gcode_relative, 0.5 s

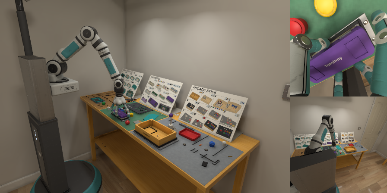R 375 -333 890, 0 1 -100, -99 13 0, 67, tips 0 -41 146, 90 -29 144, 24 35 146, -25 34 146, -95 -32 142. Base. Camera -423 -1377 1465, 69 66 -31, 69 -72 1

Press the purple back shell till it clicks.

G91 G1 X0.0 Y-0.3 Z12.3 A0.0 B0.0 C0.0 S67.6
M100 (thumb) 0.0 -1.3 0.1
M100 (index) 12.7 -4.0 -6.9
M100 (middle) -0.6 -1.7 0.1
M100 (ring) 0.9 -0.8 0.1
M100 (little) -9.6 -2.9 -6.3
